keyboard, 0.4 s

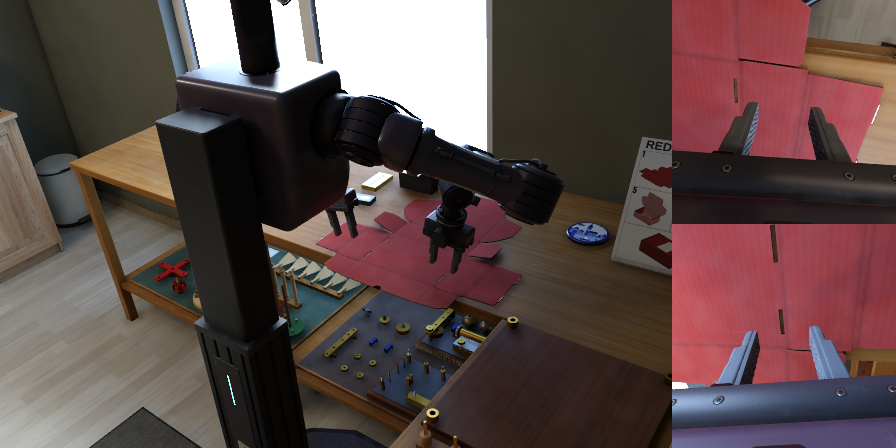R 154 890 1317, -14 98 12, 76 18 -63, 48. L -80 890 1512, 15 98 -12, -76 19 62, 48. Base. Camera 1723, -6 49 87, 99 12 0

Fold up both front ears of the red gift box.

R> a15 f23 s53 k4 l4 L> a49 f23 s25 i3 j4
